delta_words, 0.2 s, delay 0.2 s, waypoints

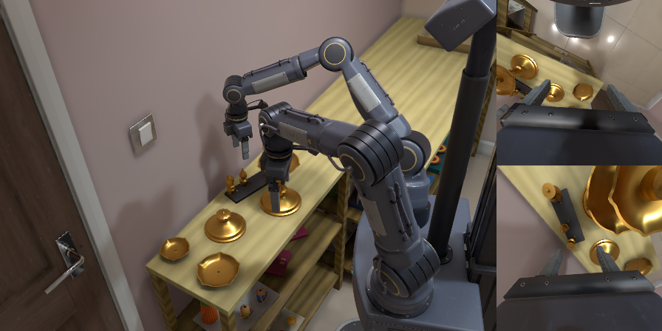R -96 985 1314, 0 100 -1, 42 0 -91, 66. L 20 870 970, 0 100 0, -25 0 -97, 110. Base. Camera 1970, -5 62 78, 100 7 0

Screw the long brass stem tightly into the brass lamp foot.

R right 9 down 1 away 46 ccw 9 L right 0 tipaway 0 B500500500
